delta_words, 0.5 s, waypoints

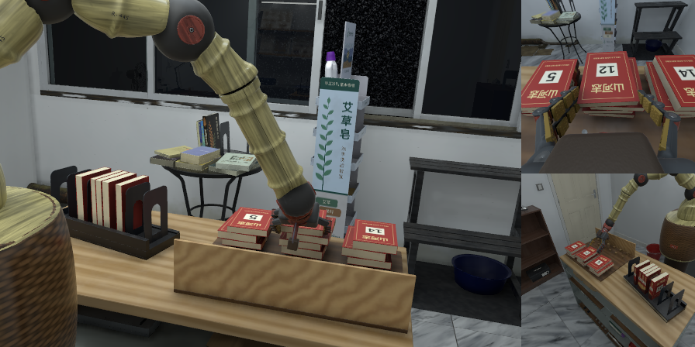R 136 486 1199, 16 57 80, 98 0 -19, 113. Base. Camera 588, 1 27 96, 100 -5 0

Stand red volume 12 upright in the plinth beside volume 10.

R right 1 up 7 away 1 tipnear 2 close 10 B500499500
